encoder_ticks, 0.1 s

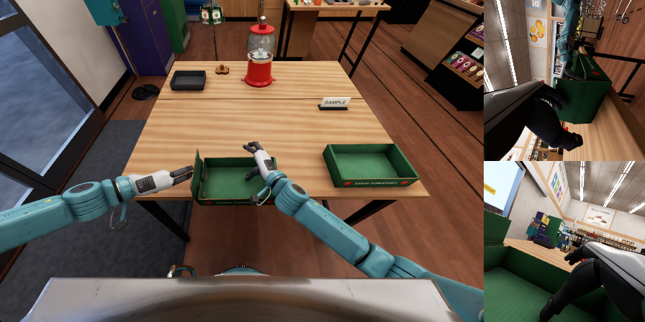R joints 15 21 -47 102 -28 -29 77, 488 -19 907, 47 49 -74, 84 3 55, 96, tips 15 -11 123, 21 106 124, 4 107 125. L joints 18 71 -52 120 -12 4 24, 408 195 949, 68 -25 -69, -7 92 -40, 64, tips 15 -7 124, 21 -86 126, 4 -86 125. Torso joints 376. Base. Head 0 54. Camera 118 0 1423, 59 0 -81, 0 -100 0
2217,2291,1516,3214,1727,1713,2924,96,15,-11,123,21,106,124,4,107,125,2248,2856,1458,3417,1913,2097,2319,64,15,-7,124,21,-86,126,4,-86,125,376,0,0,2048,2048,2661

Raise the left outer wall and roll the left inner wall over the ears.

2201,2279,1528,3196,1693,1737,2933,96,10,-19,119,21,106,124,4,107,125,2225,2768,1497,3356,1925,2160,2306,65,15,-7,124,21,-86,125,4,-89,125,376,0,0,2048,2048,2661
